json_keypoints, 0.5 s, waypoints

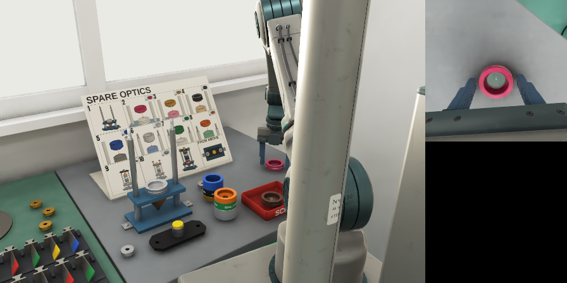R 553 -257 23, 0 1 -100, -70 -71 -1, 68. Camera -319 378 541, 83 -40 -39, -44 -90 -1
{"arm": {"points": [552.9, -258.1, 142.7, 584.4, -225.8, 23.1, 522.3, -288.8, 22.4]}}

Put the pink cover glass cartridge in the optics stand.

{"arm": {"points": [552.9, -258.0, 142.6, 576.4, -234.3, 22.8, 530.4, -280.1, 22.3]}}
